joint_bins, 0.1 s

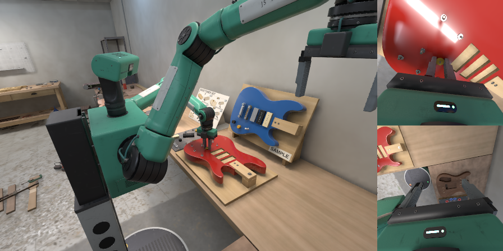R joints 146 -7 93 78 -145 -104 -77, 387 -569 543, 0 0 -100, 0 -100 0, 110. L joints 105 23 -111 109 -82 72 -71, 505 38 85, 0 0 -100, 45 -89 0, 20. Torso joints 624. Base. Camera -19 -737 655, 42 81 -41, 87 -49 -6

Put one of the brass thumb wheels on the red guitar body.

128 128 128 128 128 128 128 255 126 129 130 129 127 129 87 1 128 128 128 128
